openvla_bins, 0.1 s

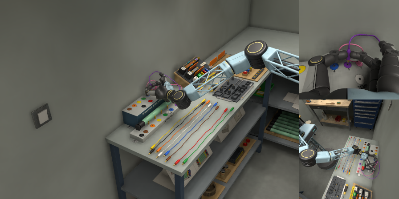R 9 -84 1966, -60 -31 74, 77 -47 43, 3, tips 0 -15 159, 30 95 176, 0 11 161, -30 94 176. Base. Camera 1099, -7 -85 -52

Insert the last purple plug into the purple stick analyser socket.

128 130 128 128 128 128 0 128 128 128 128 128 128 128 128 128 128 128 128 128 128 128
